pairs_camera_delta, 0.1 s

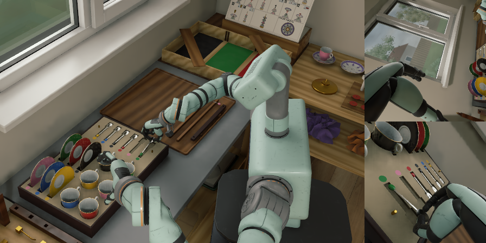R -118 72 1760, -7 76 64, -92 -30 25, 4, tips 15 26 91, 15 48 92, 6 38 53. L -179 137 1080, -59 34 73, 14 94 -32, 81, tips 13 10 103, 18 -89 104, 3 -90 105. Camera 1259, 7 -77 -64

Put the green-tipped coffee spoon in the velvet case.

R: position x=+0 y=+7 z=+6 grip=-4 thumb thumb_x=+0 thumb_y=+7 thumb_z=-3 index index_x=+1 index_y=-6 index_z=-3 middle middle_x=+0 middle_y=+0 middle_z=+0 | L: thumb thumb_x=+0 thumb_y=+0 thumb_z=+0 index index_x=+0 index_y=+0 index_z=+0 middle middle_x=+0 middle_y=+0 middle_z=+0
